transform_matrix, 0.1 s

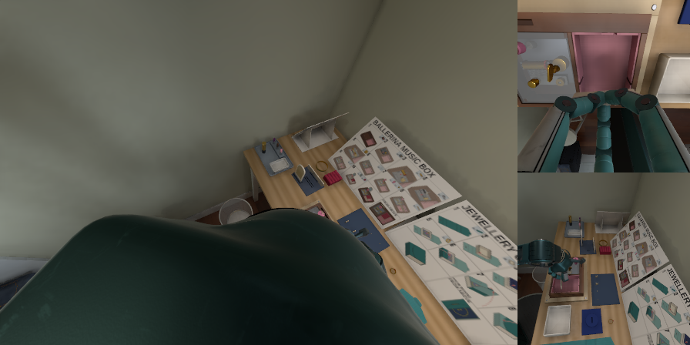R 267 -184 882, -4 3 -100, -92 -38 3, 1, tips 0 -4 151, 8 4 150, -11 6 151. Base. Camera 88 29 1607, 43 22 -88, 45 -89 0
matrix: 0.381 -0.924 -0.044 0.267 -0.924 -0.382 0.032 -0.184 -0.046 0.029 -0.999 0.882; gripper: 0.001; thumb: 0.000 -0.004 0.151; index: 0.008 0.004 0.150; middle: -0.011 0.006 0.151
base: 0.000 0.000 0.000

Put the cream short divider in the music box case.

matrix: 0.374 -0.925 -0.062 0.264 -0.925 -0.377 0.050 -0.185 -0.070 0.039 -0.997 0.875; gripper: 0.000; thumb: 0.000 0.007 0.145; index: -0.003 -0.002 0.142; middle: 0.003 -0.001 0.143
